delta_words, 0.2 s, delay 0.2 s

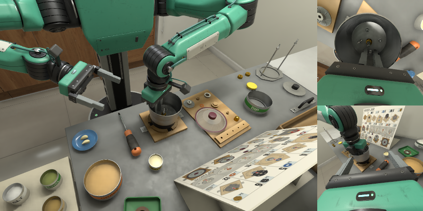R -128 368 383, 94 26 -23, -23 0 -97, 110. L 19 487 424, 0 100 0, -58 1 -81, 17. Base. Camera 550, 4 74 67, 100 -6 0

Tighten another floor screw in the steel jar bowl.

R right 0 L right 1 up 3 tipaway 0 open 5
